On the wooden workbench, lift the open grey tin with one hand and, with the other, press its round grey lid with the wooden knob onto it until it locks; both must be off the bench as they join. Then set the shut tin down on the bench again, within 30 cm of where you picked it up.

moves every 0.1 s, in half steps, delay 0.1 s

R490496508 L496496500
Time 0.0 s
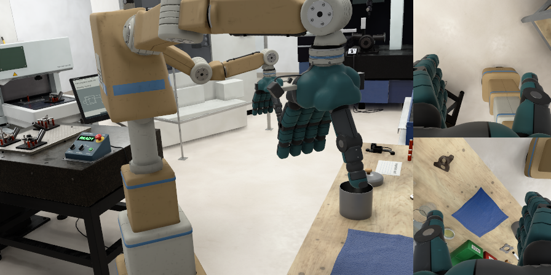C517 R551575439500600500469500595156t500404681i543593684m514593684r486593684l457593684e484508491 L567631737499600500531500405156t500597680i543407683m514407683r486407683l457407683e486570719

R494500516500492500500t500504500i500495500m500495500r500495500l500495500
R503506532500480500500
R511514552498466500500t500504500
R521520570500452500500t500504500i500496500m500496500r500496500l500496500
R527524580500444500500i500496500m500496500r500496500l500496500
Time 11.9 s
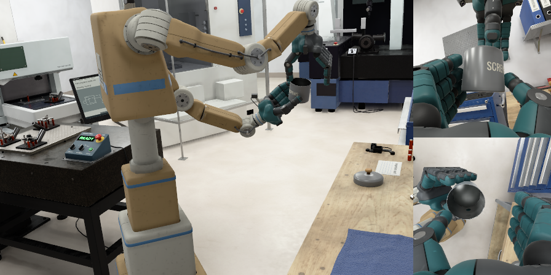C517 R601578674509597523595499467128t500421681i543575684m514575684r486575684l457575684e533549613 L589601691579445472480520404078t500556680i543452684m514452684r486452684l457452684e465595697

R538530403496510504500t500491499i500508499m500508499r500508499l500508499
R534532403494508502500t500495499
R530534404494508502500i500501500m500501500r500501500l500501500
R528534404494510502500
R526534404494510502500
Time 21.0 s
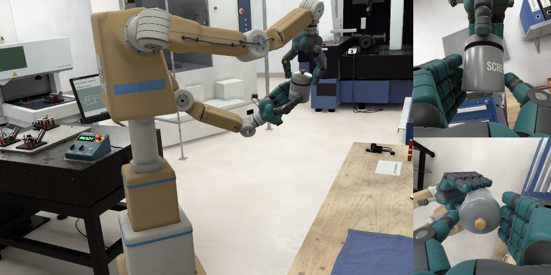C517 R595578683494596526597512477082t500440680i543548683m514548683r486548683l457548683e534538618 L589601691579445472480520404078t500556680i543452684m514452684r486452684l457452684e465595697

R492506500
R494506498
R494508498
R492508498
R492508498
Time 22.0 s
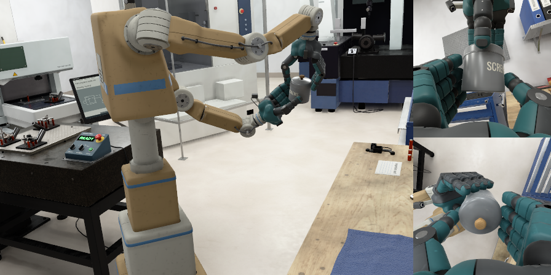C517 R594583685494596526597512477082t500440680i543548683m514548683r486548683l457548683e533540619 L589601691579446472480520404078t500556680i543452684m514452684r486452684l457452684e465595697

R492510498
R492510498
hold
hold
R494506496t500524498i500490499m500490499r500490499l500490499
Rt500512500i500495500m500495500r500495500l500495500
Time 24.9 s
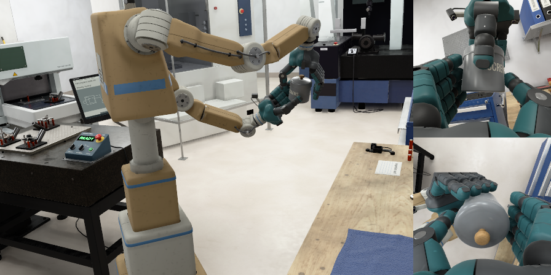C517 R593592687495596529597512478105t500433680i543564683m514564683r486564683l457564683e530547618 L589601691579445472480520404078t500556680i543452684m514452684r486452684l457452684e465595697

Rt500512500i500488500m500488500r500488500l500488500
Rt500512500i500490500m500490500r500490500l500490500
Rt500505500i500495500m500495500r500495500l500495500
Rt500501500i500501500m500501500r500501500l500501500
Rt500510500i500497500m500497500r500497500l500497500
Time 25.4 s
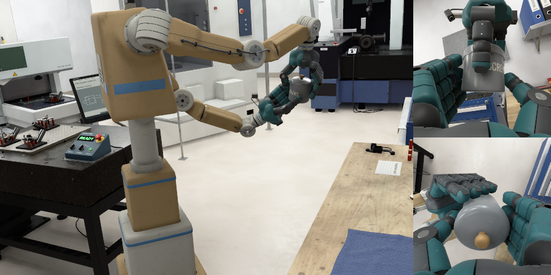C517 R593593688494596528597512478080t500444680i543550684m514550684r486550684l457550684e530546619 L589601691579445472480520404078t500556680i543452684m514452684r486452684l457452684e465595697

Rt500522497i500492499m500492499r500492499l500492499
Rt500530495i500488499m500488499r500488499l500488499
Rt500527495
Ri500488499m500487499r500487499l500488499
Rt500522497i500489499m500488499r500489499l500489499 Lt500483499i500508499m500508499r500509499l500508499
Rt500521497i500490499m500489499r500490499l500490499 L494494496500500498500t500494500i500503500m500503500r500503500l500503500
Rt500520498m500490499 Lt500501500i500499500m500499500r500499500l500499500
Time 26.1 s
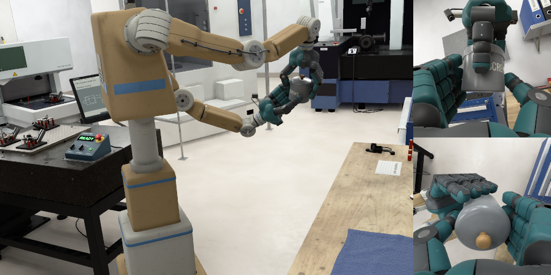C517 R593593688494596528597512478076t500447680i543549684m514549684r486549684l457549684e530546619 L589601691579445472480520404078t500556680i543452684m514452684r486452684l457452683e465595697

Rt500519498i500491499r500491499l500491499 Lt500501500i500498500m500498500r500498500l500498500
Rm500491499 L492494498t500502500i500498500m500498500r500498500l500498500
Rt500519498 L480502502t500502500i500498500m500498500r500498500l500498500
L466514509t500505500i500493500m500493500r500493500l500493500
L448530515t500512500i500488500m500488500r500485500l500488500
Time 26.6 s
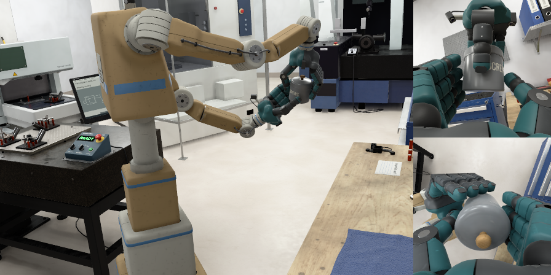C517 R593593688494596528597512478077t500447680i543549684m514549684r486549684l457549684e530546619 L587602692579445472480520404084t500559680i543449684m514449684r486449684l457449684e464595697

R494494494 L434536519t500515500i500483500m500483500r500482500l500483500
R506492478502504500500 L428540523t500515500i500484500m500484500r500484500l500484500
R517490456502508502500 L432540521t500509500
R533496429504512502500 L446532515t500504500
R545506407504516504500 L462520509
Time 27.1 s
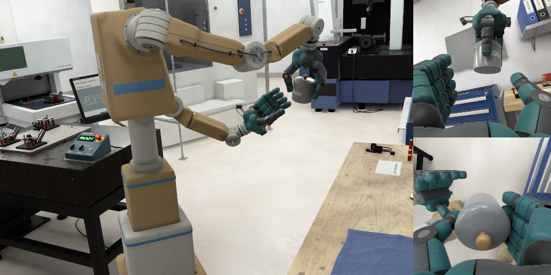C517 R596592682495595529596513474077t500447680i543549684m514549684r486549684l457549684e532547616 L570614698579445472480520404118t500574680i543430684m514430684r486430684l457430684e453601699

R544512395504518506500 L480506502
R540512397504518504500
R534514397502516502500
R530514398500516502500
R526516396500516502500
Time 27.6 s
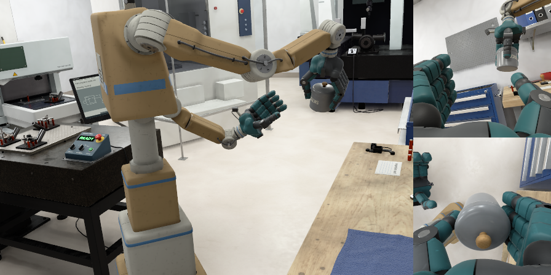C517 R609596655497594533590517459077t500447680i543549684m514549684r486549684l457549684e536553599 L567616699579445472480520404119t500574680i543429684m514429684r486429684l457429684e450602700

R522516396500516502500
R520516396500516502500
R516516394500516502500
R510516394498514502500
R506514394496514500500
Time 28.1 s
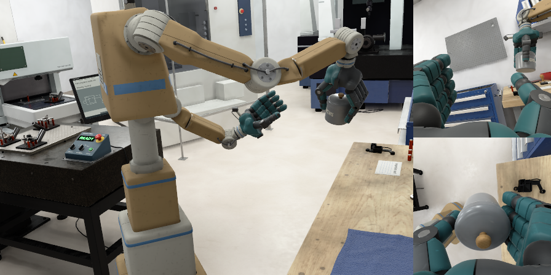C517 R616602626500594534582519446077t500447680i543549684m514549684r486549684l457549684e537558580 L567616698579445472480520404119t500574680i543429684m514429684r486429684l457429684e451602700

R504512396496514500500
R500512396496514500500
R496512396496514500500
R492512394496512500500
R488510394496512500500
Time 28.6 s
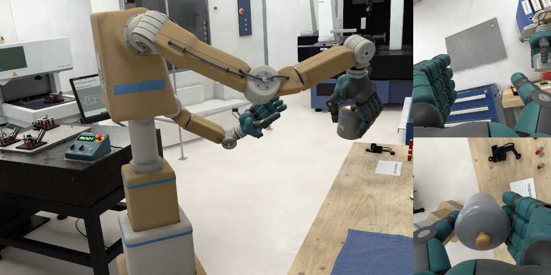C517 R617607597504595530574518435077t500447680i543549684m514549684r486549684l457549684e534561561 L567616698579445472480520404119t500574680i543429684m514429684r486429684l457429684e451602700

R486510394494512500500
R482508396492512500500
R478506396492512500500
R476506396492510500500
R472506396492510500500
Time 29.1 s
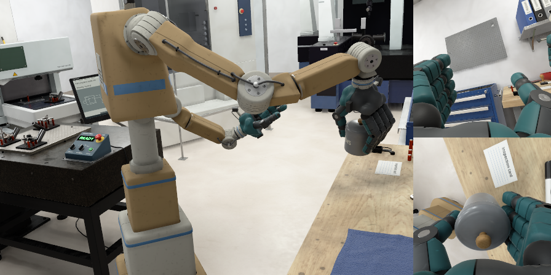C517 R614611568507597524567514427077t500447680i543549684m514549684r486549684l457549684e528563543 L567616698579445472480520404119t500574680i543429684m514429684r486429684l457429684e451602700

R468506398490510502500
R464506399488510502500
R462506403488508500500
R460506403488508500500
R456510403488508502500
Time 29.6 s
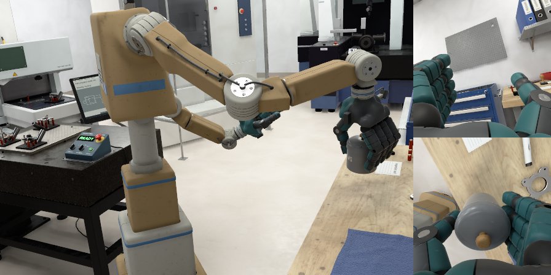C517 R606614540508599514560507420077t500447680i543549684m514549684r486549684l457549684e518561526 L567616698579445472480520404119t500574680i543429684m514429684r486429684l457429684e451602700

R455514407488506502500
R453526411486506502500
R455538421488504502500
R463546445490502502500
R471546466492502502500
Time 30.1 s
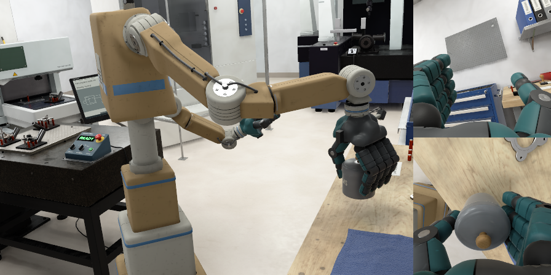C517 R596621517507600504556500417077t500447680i543549684m514549684r486549684l457549684e507560513 L567616698579445472480520404119t500574680i543429684m514429684r486429684l457429684e451601700

R482540486
R488530496
R492512502
hold
hold
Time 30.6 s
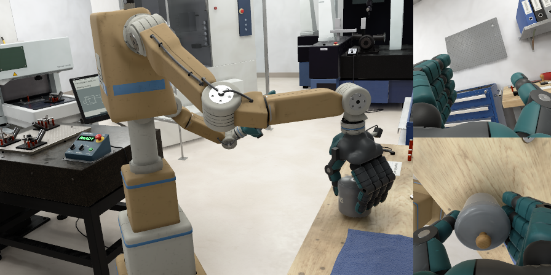C517 R592632512506600501555498417077t500447680i543549684m514549684r486549684l457549684e503564513 L567616698579445472480520404119t500574680i543429684m514429684r486429684l457429684e451601700

hold
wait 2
R498494504
R498494506
R498494506
hold
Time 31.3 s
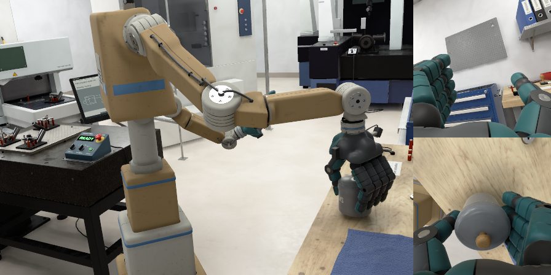C517 R592631512506600501555497417077t500447680i543549684m514549684r486549684l457549684e503564513 L567616698579445472480520404119t500574680i543429684m514429684r486429684l457429684e451601700

hold
hold
R496496502
R496500502
R496504500
R496506500
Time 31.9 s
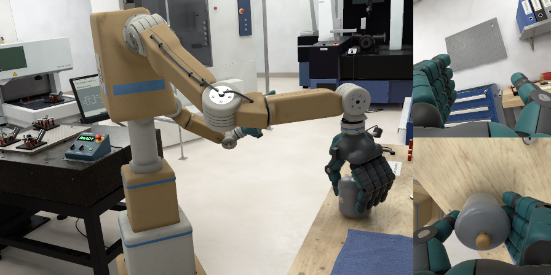C517 R592632513506600501555497417077t500447680i543549684m514549684r486549684l457549684e504564513 L567616698579445472480520404119t500574680i543429684m514429684r486429684l457429684e451601700

R496506502
R496506502
R496506502
R496494502
hold
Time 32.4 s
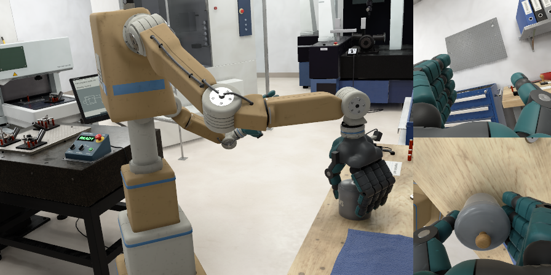C517 R592635513506600501555497417076t500447680i543549684m514549684r486549684l457549684e504565514 L567616698579445472480520404119t500574680i543429684m514429684r486429684l457429684e451601700

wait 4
Rt500516498i500493499m500492499r500492499l500493499
R496496500t500506500i500497500m500497500r500497500l500497500
Rt500499500i500501500m500501500r500501500l500501500
Rt500499500
Rt500499500i500502500m500502500r500502500l500502500
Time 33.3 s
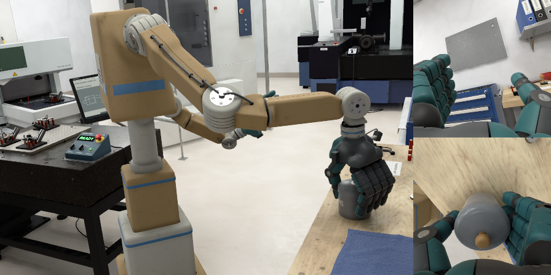C517 R592634513506600501555497417078t500446680i543549684m514549684r486549684l457549684e504565514 L567616698579445472480520404119t500574680i543429684m514429684r486429684l457429684e451601700

R496494500t500499500i500503500m500503500r500503500l500503500
R496482502t500496500i500505500m500505500r500506500l500505500
R496464502t500490500i500510500m500510500r500512500l500510500
R496434502t500484500i500514500m500514500r500515500l500514500
R496408502t500483500i500516500m500516500r500517500l500516500
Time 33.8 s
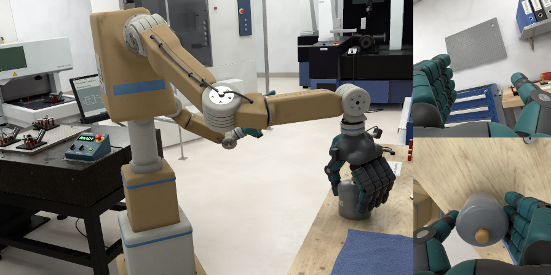C517 R592631513506600501555497417088t500442680i543555684m514555684r486555684l457555684e503564513 L567616698579445472480520404119t500574680i543429684m514429684r486429684l457429684e451601700

R496394502t500488500i500512500m500512500r500512500l500512500
R496396502
R498414500
R498438500
R496466502
